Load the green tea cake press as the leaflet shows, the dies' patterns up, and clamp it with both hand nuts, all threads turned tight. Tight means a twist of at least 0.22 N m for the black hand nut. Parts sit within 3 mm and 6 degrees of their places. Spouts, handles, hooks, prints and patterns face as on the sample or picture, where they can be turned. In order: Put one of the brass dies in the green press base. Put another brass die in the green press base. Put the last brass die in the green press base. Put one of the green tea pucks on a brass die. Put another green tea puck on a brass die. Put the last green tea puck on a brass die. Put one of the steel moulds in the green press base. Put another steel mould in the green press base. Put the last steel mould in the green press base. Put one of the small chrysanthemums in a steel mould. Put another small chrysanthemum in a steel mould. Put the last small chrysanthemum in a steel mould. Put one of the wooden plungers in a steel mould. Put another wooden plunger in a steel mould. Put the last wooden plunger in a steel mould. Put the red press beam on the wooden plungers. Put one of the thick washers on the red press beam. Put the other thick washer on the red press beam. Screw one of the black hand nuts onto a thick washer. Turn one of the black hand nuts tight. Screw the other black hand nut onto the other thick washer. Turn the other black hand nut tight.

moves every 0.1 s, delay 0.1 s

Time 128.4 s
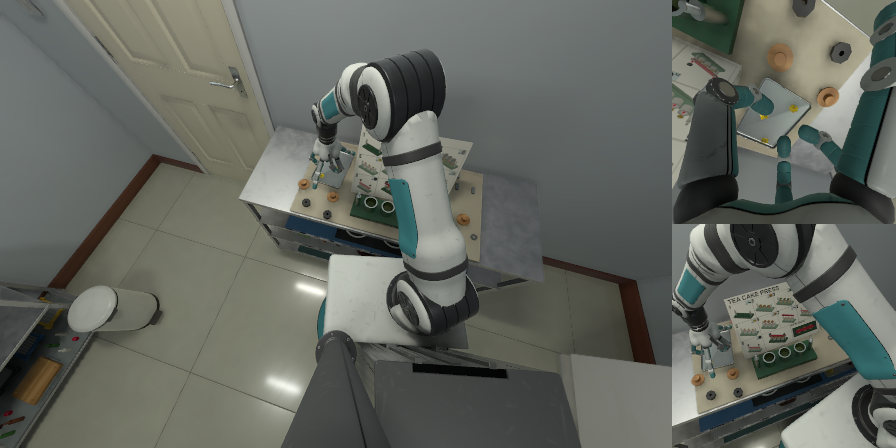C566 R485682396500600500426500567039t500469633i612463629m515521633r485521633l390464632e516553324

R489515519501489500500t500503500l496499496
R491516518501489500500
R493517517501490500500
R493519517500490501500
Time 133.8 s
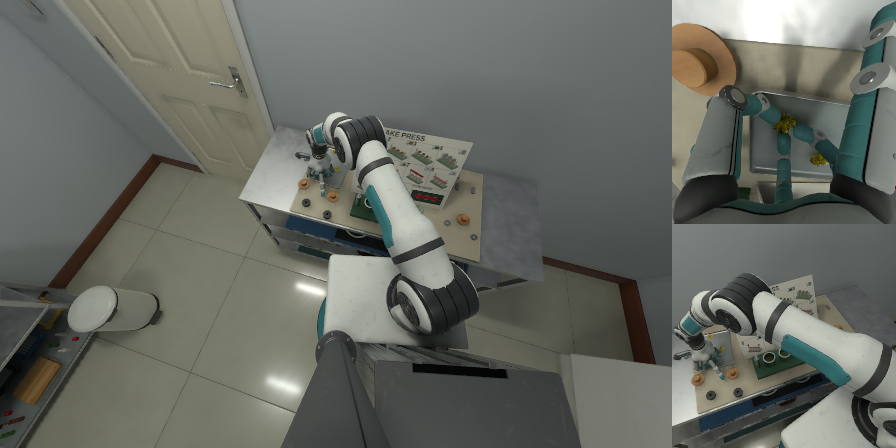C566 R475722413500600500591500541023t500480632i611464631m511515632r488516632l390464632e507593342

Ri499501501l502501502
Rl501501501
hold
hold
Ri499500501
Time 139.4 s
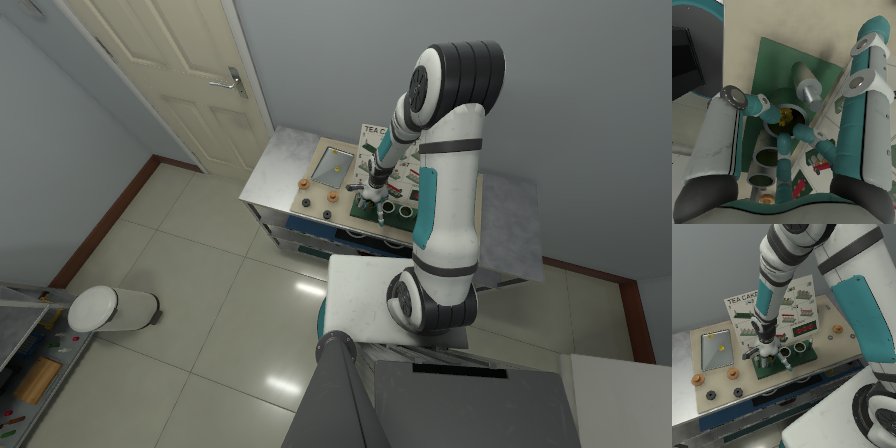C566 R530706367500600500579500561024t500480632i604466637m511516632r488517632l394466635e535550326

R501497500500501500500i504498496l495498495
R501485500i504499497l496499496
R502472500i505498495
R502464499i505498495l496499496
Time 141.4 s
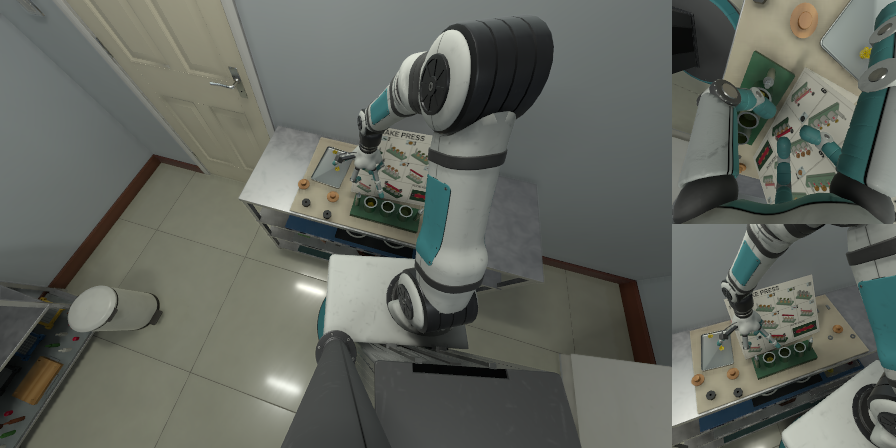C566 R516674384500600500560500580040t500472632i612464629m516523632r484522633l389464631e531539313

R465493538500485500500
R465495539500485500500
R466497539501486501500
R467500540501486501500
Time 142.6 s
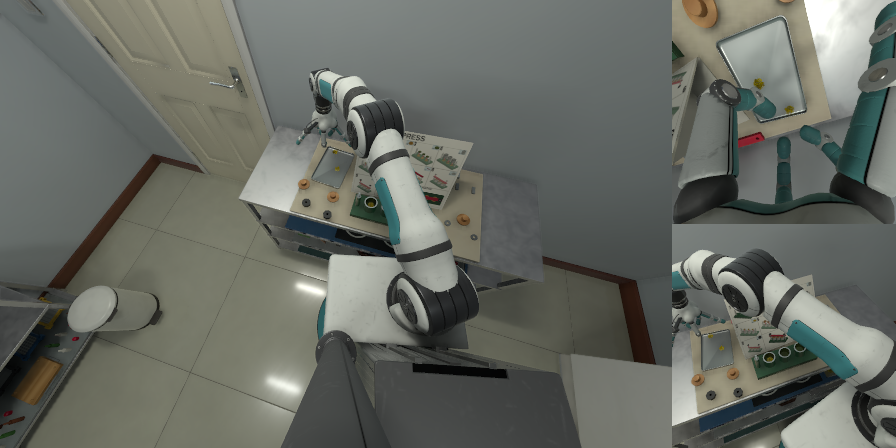C566 R482684433501600499503501600040t500472632i612464629m516523632r484522633l389464631e514584341

R523530488501486501500
R527521474502487501500
R524517470501489500500
R518514477500491500500
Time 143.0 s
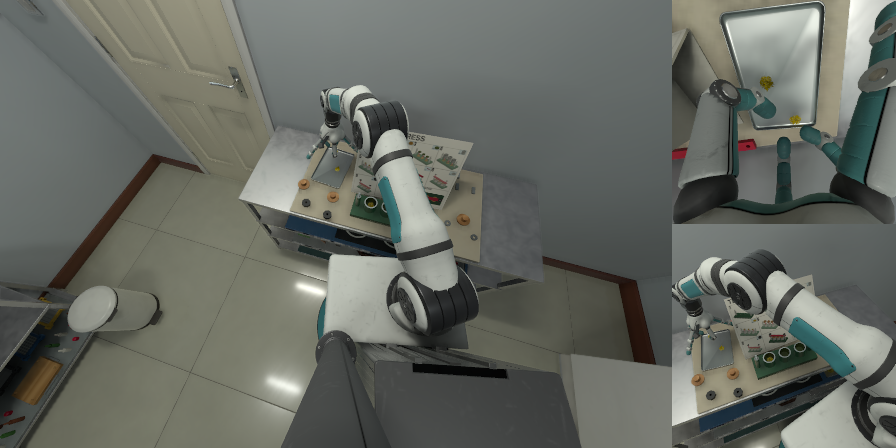C566 R492698427500600500481500598040t500472632i612464629m516523632r484522633l389464631e518583342

R511514486500494500500
R506510493500496500500
R503504496
hold
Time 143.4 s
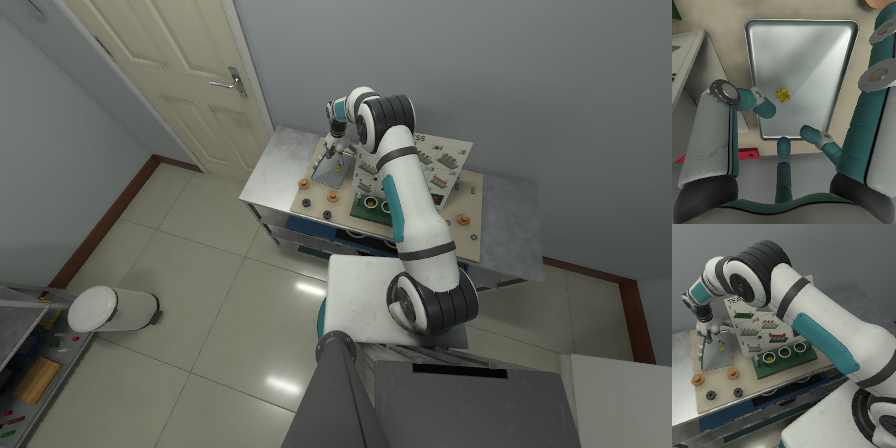C566 R495702423500600500474500597040t500472632i612464629m516523632r484522633l389464631e519581342

hold
hold
R501510498500499500500
R501522498500498500500
R501530498500498500500
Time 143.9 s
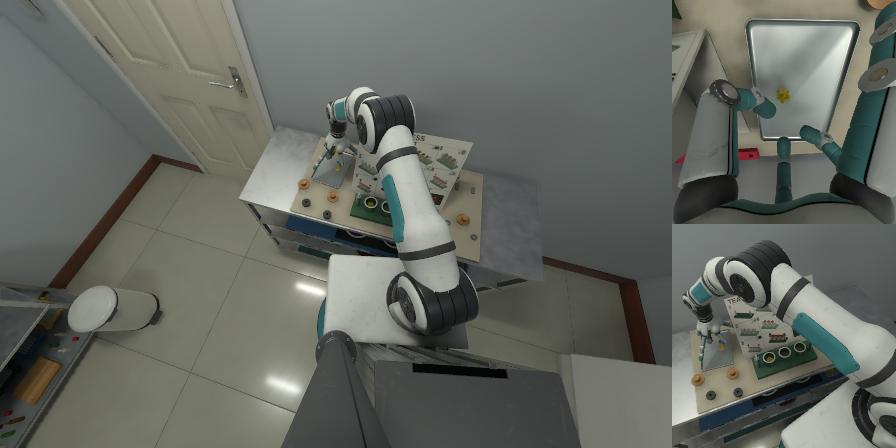C566 R495706423500600500473500596040t500472632i612464629m516523632r484522633l389464631e519584343

R501530499500498500500
R501527499
R501522499
R501516499501500500500
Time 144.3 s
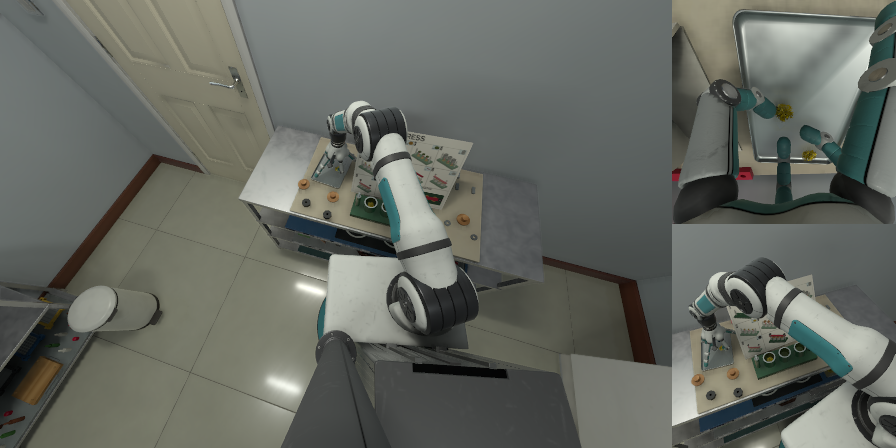C566 R495718423500600500471500596040t500472632i612464629m516523632r484522633l389464631e518594345

R501510498
R501504499
Ri499500501
hold
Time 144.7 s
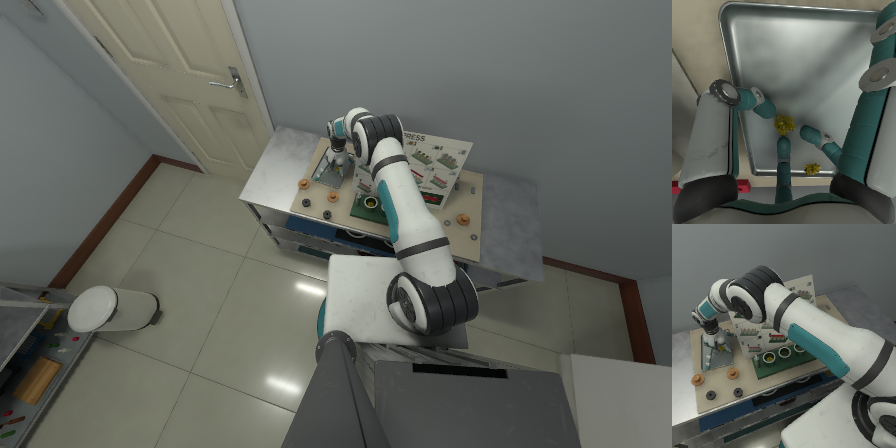C566 R495722423500600500471500596040t500472632i613463629m516523632r484522633l389464631e518596346

Rt500502500i499500501m499499500r501499500l498500498
Rt500506500m497496500r503496500
Rt500509500m495493500r505493500
Rt500502500m499498500r501500500l498499498
Rt500500499i497501503m499499499r501499499l499499499
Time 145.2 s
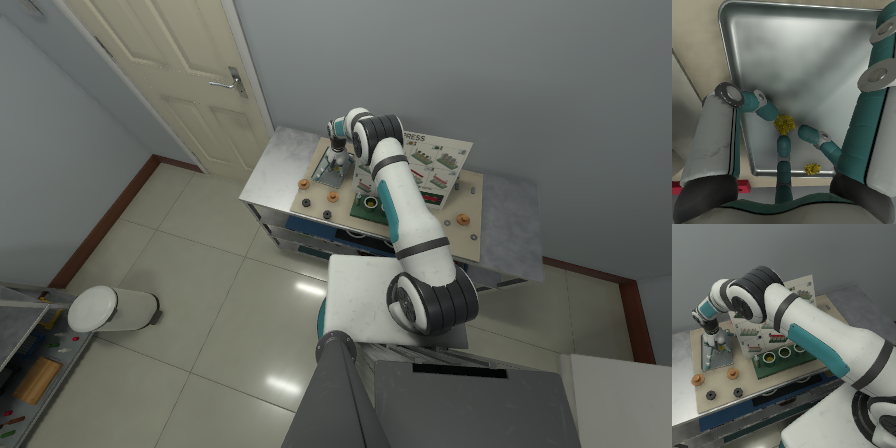C566 R495722423500600500471500596031t500477632i613463628m514520633r486519633l390464632e518596346

Rt500500499i496501504m499499499r501499499l500499500
Rt500502500i495502505l501500501
hold
Ri497501503
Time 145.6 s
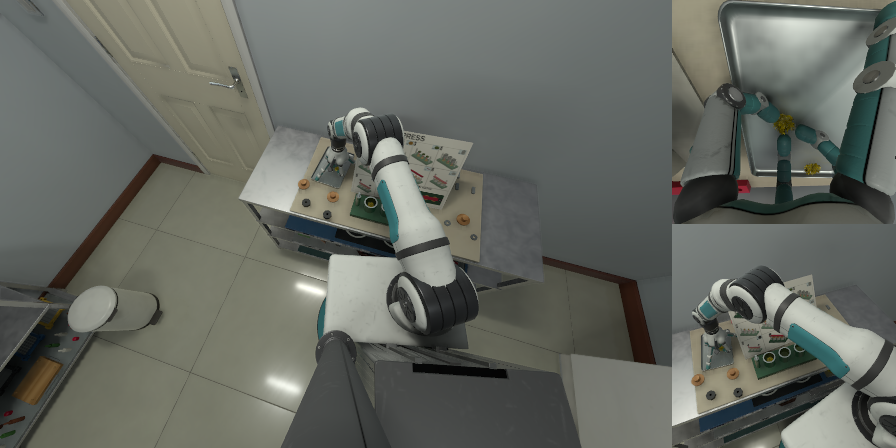C566 R495722423500600500471500596027t500479632i612464630m512518632r487518632l390464631e518596346

Rl501501501
Rr500499500
hold
R500499499500499500500
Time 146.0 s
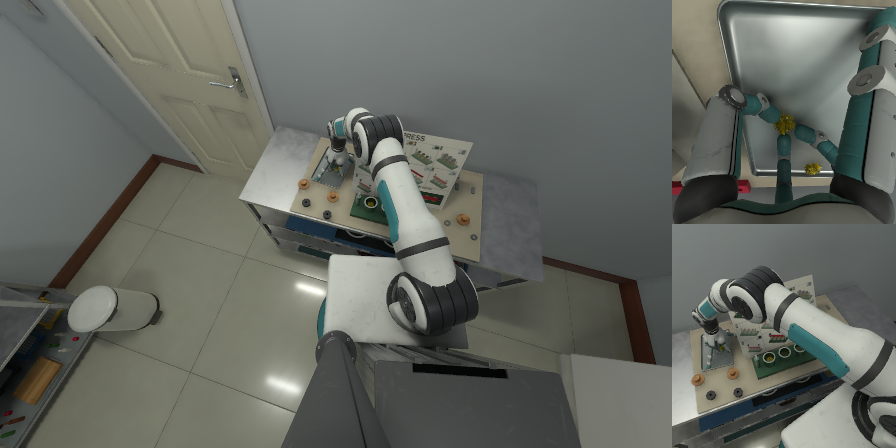C566 R495722423500600500471500596026t500479632i610465632m512517632r488517632l391465633e518596346

Rl501500501
R501499499m500499500
hold
Rl500500499
hold
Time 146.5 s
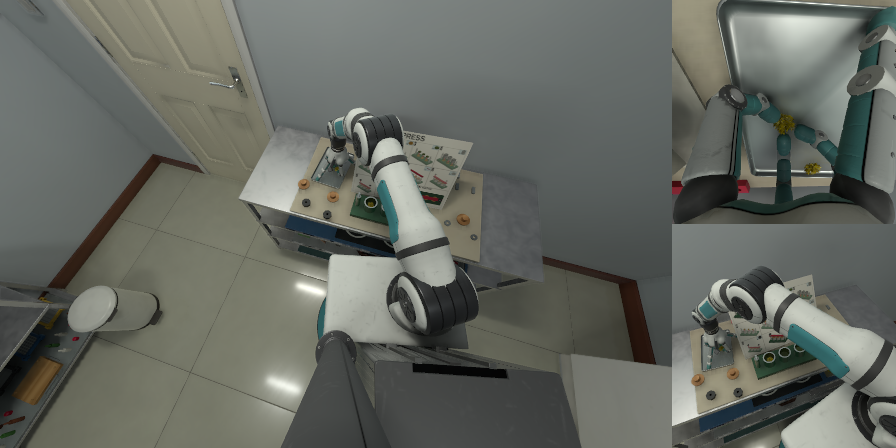C566 R495722423500600500471500596025t500479632i609465633m512517632r488517632l392465634e518596346

Rl499500499
hold
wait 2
R501498499
R501497499
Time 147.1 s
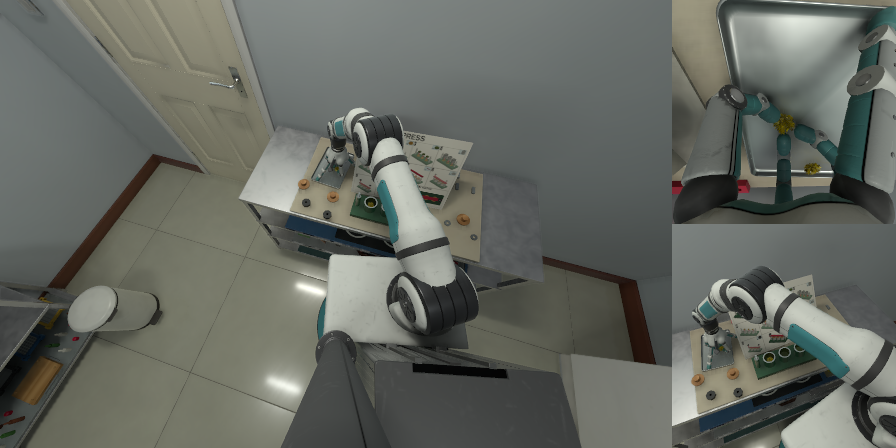C566 R495722423500600500470500596025t500479632i609465633m512517632r488516632l394466636e518596346

R501496499
R500495499
R500493499t500501500i504499496m500500501r500500501l493498493
R501491499t500504500m498497501r502497501
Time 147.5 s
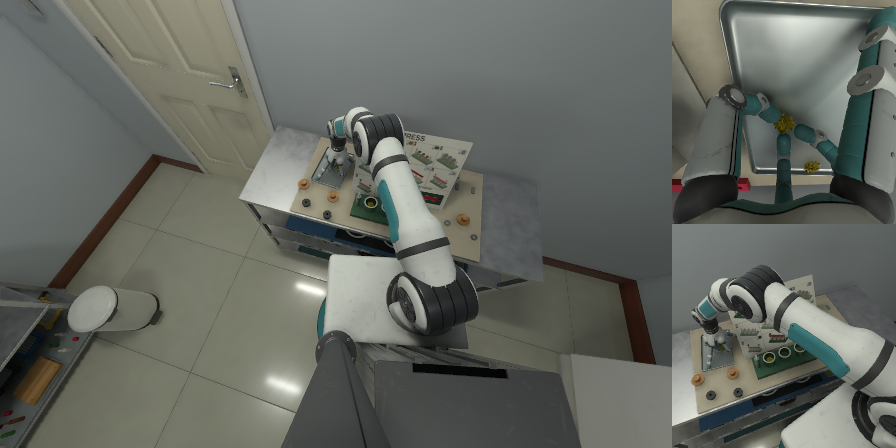C566 R495721423500600500470500596025t500479632i609465633m512516632r488516632l394466636e518595346

R501489499t500501500i502499498m499500500r501500500l494498495
R501487498i500500499l497499497
R497481497500504500500i499500500r501500498l499499499
R493475496500508500500m500499499
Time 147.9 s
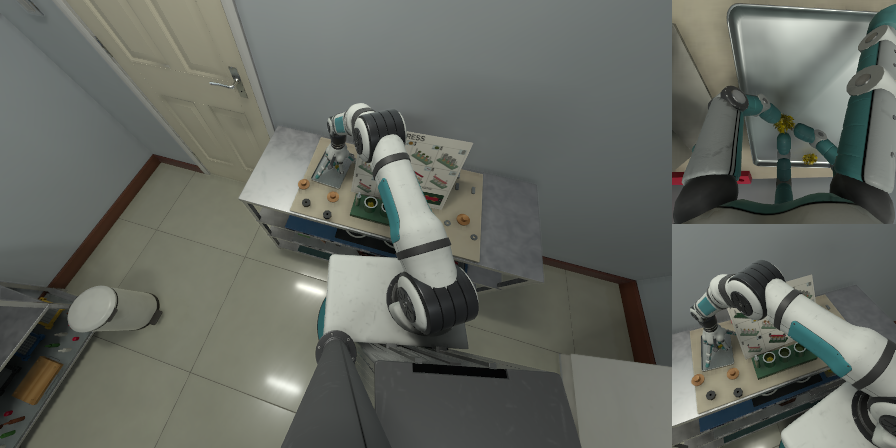C566 R495717423500600500470500596024t500480633i610465632m512516633r488516633l391465633e518592345

R485470493500512500500i501499499
R479469490500516500500t500501499r500499500l499500499
R478468486500518500500i503499497
R481467482500518500500
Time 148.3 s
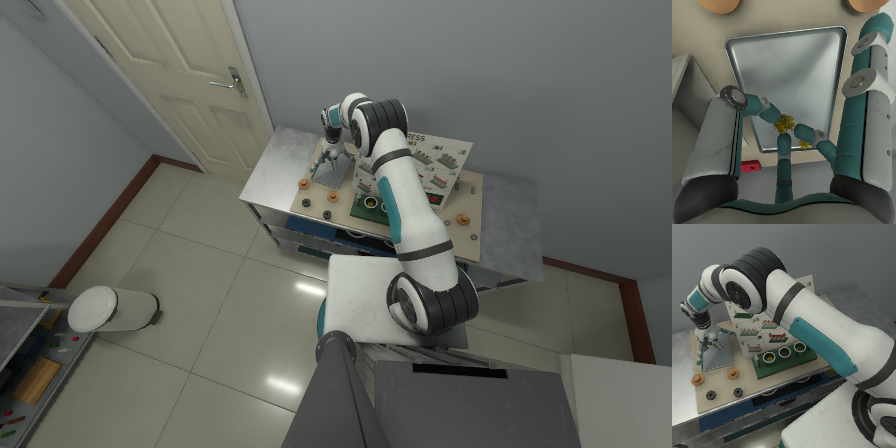C566 R488704419500600500491500600024t500480632i606465635m512516632r488516632l392465634e515580340

R494469477500519500500
R507471472500519500500
R519476470499518500500
R525479470499518500500
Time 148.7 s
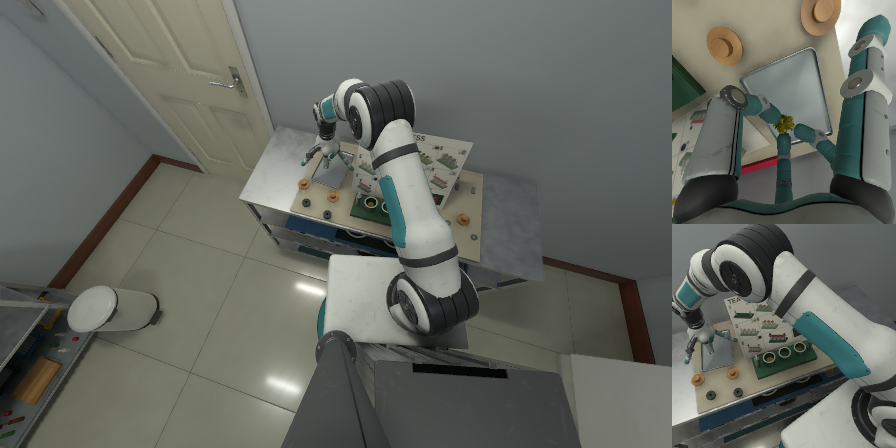C566 R487691409500600501519499598024t500480632i604466636m512516632r488516632l394466635e516564332

R529484471500518500500
R531486472500518500500
R533488472500518500500
R534489473500519500500
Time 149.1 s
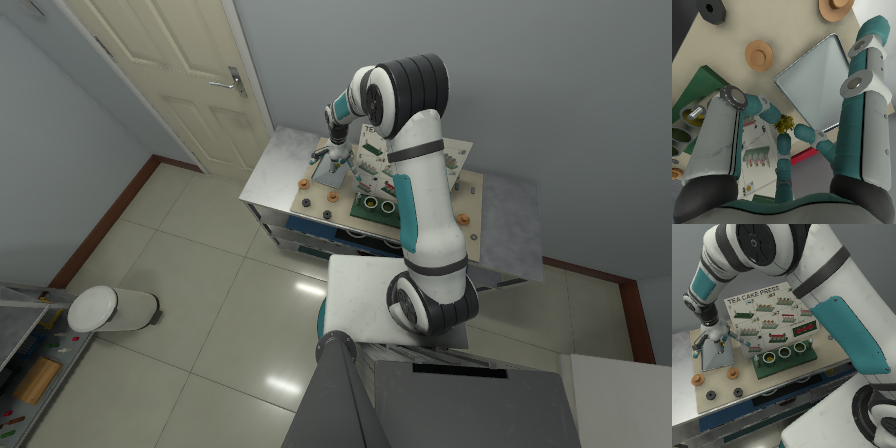C566 R499685398500600501545499589024t500480632i604466637m512516632r488516632l394466635e523551325

R534491474499518500500
R535492475499518500500
R536494475500518500500
R537495475500519500500
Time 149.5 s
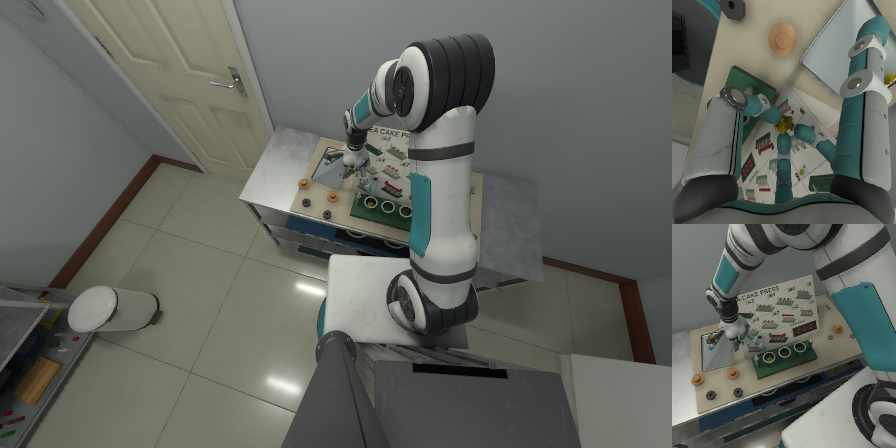C566 R513682387500600500567500574024t500480632i604466637m512516632r488516632l394466635e530543318

R537496476500518500500
R537497477500518500500
R537498477499518500500
R538499478499518500500
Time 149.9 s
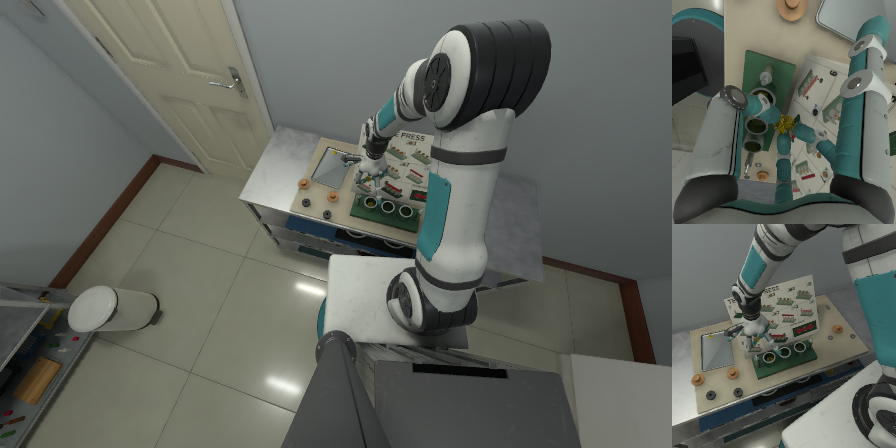C566 R529681377500600501585500553024t500480632i604466637m512516632r488516632l394466635e538538312

R538500479500518499500
R538501478500519499500
R538502478500519500500
R538504478500518500500
